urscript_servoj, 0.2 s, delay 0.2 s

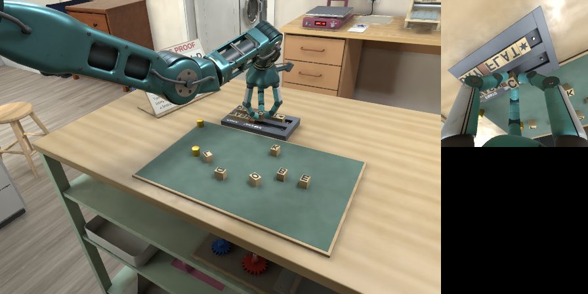R joints 17 51 50 29 -73 132, 667 -129 59, 0 0 -100, -87 -49 0, 22, tips 0 -21 152, 14 8 150, -18 10 152. Torso joints 689. Base. Camera -90 -481 494, 69 46 -55, 52 -85 -6
servoj([0.3015, 0.8860, 0.8766, 0.5092, -1.2811, 2.3023])
rq_move(216)
set_thumb([0.000, -0.021, 0.152])
set_index([0.014, 0.008, 0.150])
set_middle([-0.018, 0.010, 0.152])
set_torso([0.689])
set_base([0.000, 0.000, 0.0000])

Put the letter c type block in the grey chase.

servoj([0.3037, 0.8840, 0.8489, 0.5092, -1.2506, 2.2963])
rq_move(242)
set_thumb([0.000, -0.018, 0.151])
set_index([0.015, 0.008, 0.150])
set_middle([-0.013, 0.007, 0.150])
